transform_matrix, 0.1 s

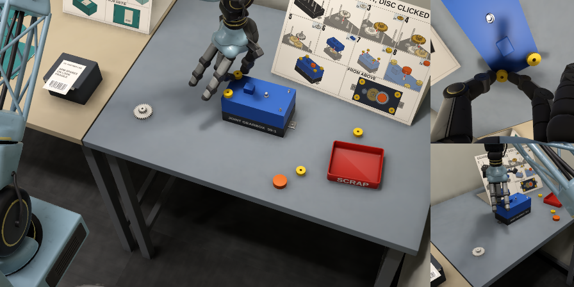R 748 -237 119, 0 0 -100, -83 56 0, 20, tips 0 -23 176, 30 118 163, 0 20 178, -30 120 161. Base. Camera -259 -683 1291, 52 28 -80, 39 -92 -6
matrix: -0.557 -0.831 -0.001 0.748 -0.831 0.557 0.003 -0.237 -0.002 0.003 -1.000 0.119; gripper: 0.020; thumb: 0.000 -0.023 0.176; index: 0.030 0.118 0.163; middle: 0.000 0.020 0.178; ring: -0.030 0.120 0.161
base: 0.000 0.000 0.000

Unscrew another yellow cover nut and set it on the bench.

matrix: -0.557 -0.831 -0.001 0.748 -0.831 0.557 0.003 -0.237 -0.002 0.003 -1.000 0.120; gripper: 0.005; thumb: 0.000 -0.013 0.172; index: 0.030 0.120 0.161; middle: 0.000 0.006 0.172; ring: -0.030 0.122 0.159
